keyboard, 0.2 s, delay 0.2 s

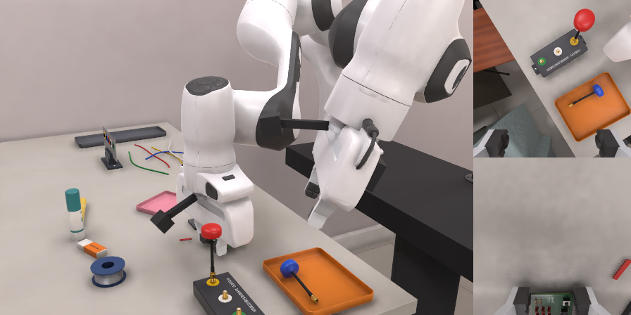R -48 407 737, 0 100 0, -56 0 83, 39. L 98 243 542, -41 91 1, 10 4 99, 80. Camera 425, 0 32 95, 100 1 0

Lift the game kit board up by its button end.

R> a10 r22 w24 k2 e1 l1 x10 L> a20 f8 w26 i5 q13 l3 x47
